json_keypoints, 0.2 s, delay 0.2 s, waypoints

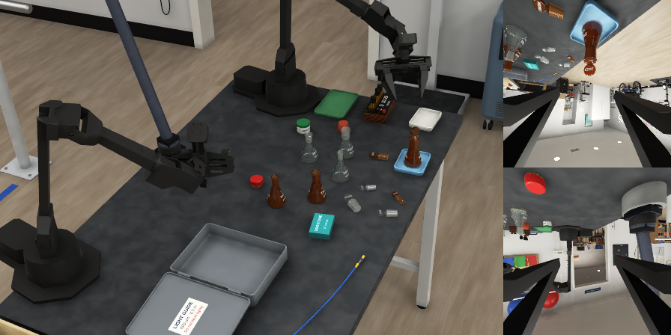R 207 -51 158, -48 83 -27, -86 -51 -2, 66. L 503 422 175, 56 -64 -52, 75 66 -1, 66. Camera 1283 -1150 1204, -53 62 -58, 79 61 -7
{"right": {"points": [264.7, -151.3, 191.3, 243.8, -29.7, 159.3, 169.7, -73.2, 157.6]}, "left": {"points": [436.1, 499.5, 237.4, 535.6, 450.9, 174.3, 471.3, 393.9, 175.4]}}

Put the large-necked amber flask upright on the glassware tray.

{"done": true}
